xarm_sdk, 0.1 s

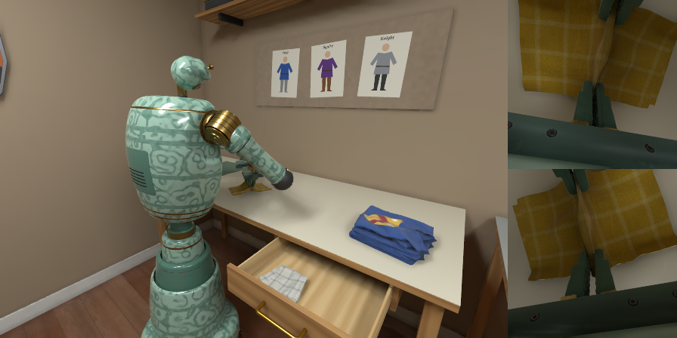R 431 -40 843, 19 32 -93, 85 -53 -1, 9. L 485 42 843, -15 -23 -96, -85 52 1, 3. Base. Camera -513 -885 1320, 72 63 -29, 66 -76 -1
right.set_servo_cartesian([431.5, -40.3, 842.9, -179.3, -21.5, 57.7])
right.set_gripper_position(67)
left.set_servo_cartesian([485.0, 41.5, 843.3, 179.6, -16.2, -121.2])
left.set_gripper_position(22)
base.move(0.0, 0.0, 0.0)

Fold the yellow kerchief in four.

right.set_servo_cartesian([431.6, -40.7, 846.2, -179.2, -21.4, 57.7])
right.set_gripper_position(34)
left.set_servo_cartesian([485.5, 41.5, 846.8, 179.6, -16.2, -121.2])
left.set_gripper_position(0)
